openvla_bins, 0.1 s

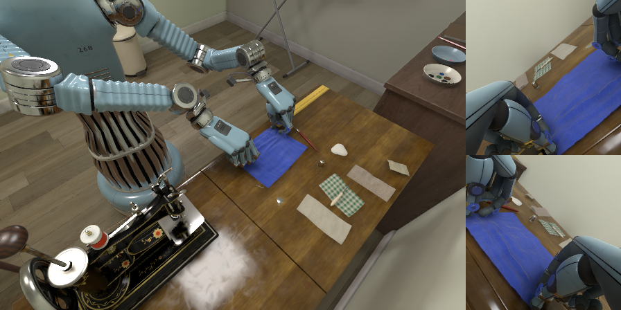R 25 11 715, 1 61 79, 91 32 -26, 0, tips 17 73 127, 17 105 127, 7 69 82, -9 63 72, -20 61 62. L 148 -89 790, 0 61 79, -67 -59 45, 0, tips 18 -73 128, 17 -103 127, 7 -68 82, -9 -63 72, -20 -60 63. Camera 592, 0 -60 -80

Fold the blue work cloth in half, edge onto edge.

128 128 128 128 128 128 0 128 128 128 128 128 128 128 128 128 128 128 127 128 128 128 128 128 128 128 128 128 0 128 128 128 128 129 128 128 128 128 128 128 128 128 128 128
